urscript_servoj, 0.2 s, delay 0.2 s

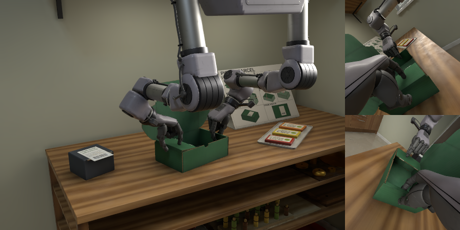R joints -17 -7 103 36 -83 -90, 270 -113 56, 2 8 -100, 11 99 9, 0, tips 14 49 124, 22 67 125, 5 45 63, -12 43 56, -28 40 51. L joints -23 1 111 50 -83 -87, 243 123 88, 3 -21 -98, -12 97 -21, 25, tips 15 -19 124, 23 -74 125, 5 -43 74, -11 -40 66, -27 -38 60. Torso joints 611. Base. Camera -748 745 525, 81 -52 -27, -54 -84 -3
servoj([-0.2987, -0.1153, 1.7901, 0.6250, -1.4462, -1.5689]) # right
rq_move(255) # right
set_thumb([0.014, 0.049, 0.124]) # right
set_index([0.022, 0.067, 0.125]) # right
set_middle([0.005, 0.045, 0.063]) # right
set_ring([-0.012, 0.043, 0.056]) # right
set_little([-0.028, 0.040, 0.051]) # right
servoj([-0.4009, 0.0160, 1.9374, 0.8733, -1.4488, -1.5109]) # left
rq_move(189) # left
set_thumb([0.015, -0.019, 0.124]) # left
set_index([0.023, -0.074, 0.125]) # left
set_middle([0.005, -0.043, 0.074]) # left
set_ring([-0.011, -0.040, 0.066]) # left
set_little([-0.027, -0.038, 0.060]) # left
set_torso([0.611])
set_base([0.000, 0.000, 0.0000])

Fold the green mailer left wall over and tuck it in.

servoj([-0.2946, -0.1166, 1.7736, 0.6207, -1.4401, -1.5690]) # right
set_thumb([0.018, 0.061, 0.119]) # right
set_index([0.022, 0.063, 0.123]) # right
set_middle([0.005, 0.045, 0.062]) # right
set_little([-0.028, 0.040, 0.052]) # right
servoj([-0.3935, -0.0212, 1.9098, 0.8007, -1.4460, -1.5304]) # left
rq_move(184) # left
set_index([0.024, -0.077, 0.126]) # left
set_middle([0.005, -0.044, 0.075]) # left
set_ring([-0.011, -0.040, 0.065]) # left
